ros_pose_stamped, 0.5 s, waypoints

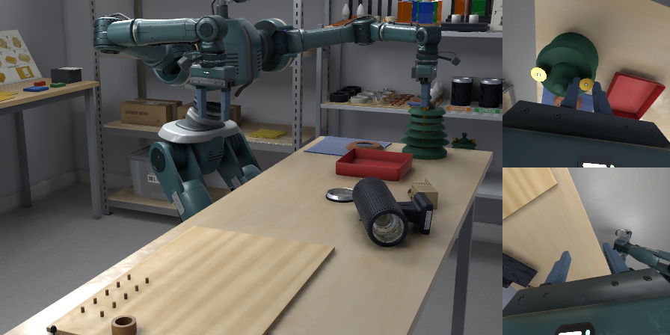R 443 -409 988, 0 0 -100, -99 -17 0, 61. L 551 385 930, 1 0 -100, 38 -93 0, 24. Base. Camera 1691 -1503 1311, -69 67 -27, 70 71 -1
right_pose: {position: {x: 0.4431, y: -0.4085, z: 0.9884}, orientation: {x: 0.763, y: -0.646, z: 0.001, w: 0.002}}
right_gripper: {position: 0.0607}
left_pose: {position: {x: 0.5507, y: 0.3851, z: 0.9300}, orientation: {x: 0.981, y: 0.192, z: 0.005, w: 0.000}}
left_gripper: {position: 0.0244}
base: {forward: 0.0000, left: 0.0000, turn_left: 0.000}

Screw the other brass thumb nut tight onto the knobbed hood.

right_pose: {position: {x: 0.4435, y: -0.4085, z: 0.9886}, orientation: {x: 0.763, y: -0.646, z: 0.001, w: 0.002}}
left_pose: {position: {x: 0.5517, y: 0.3838, z: 0.9283}, orientation: {x: 0.999, y: -0.046, z: 0.012, w: 0.003}}
left_gripper: {position: 0.0136}
base: {forward: 0.0000, left: -0.0002, turn_left: 0.000}
